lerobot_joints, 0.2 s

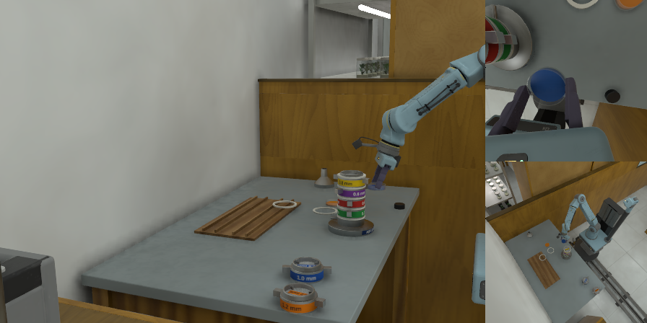R joints 76 39 76 127 135 -40 27, 475 -111 118, 32 11 -94, 33 -95 0, 54. Torso joints 427. Base. Camera 182 1540 505, 40 -90 -19, -91 -40 -2
{"j1.pos": 76.2, "j2.pos": 39.0, "j3.pos": 76.2, "j4.pos": 126.9, "j5.pos": 134.6, "j6.pos": -40.4, "j7.pos": 26.5, "grip.pos": 75, "t1.pos": 426.6, "forward.pos": 0.0, "left.pos": 0.0, "turn_left.pos": 0.0}

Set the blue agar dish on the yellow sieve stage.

{"j1.pos": 77.5, "j2.pos": 35.9, "j3.pos": 82.4, "j4.pos": 123.3, "j5.pos": 144.3, "j6.pos": -46.3, "j7.pos": 24.9, "grip.pos": 72, "t1.pos": 426.5, "forward.pos": 0.0, "left.pos": 0.1, "turn_left.pos": 0.0}
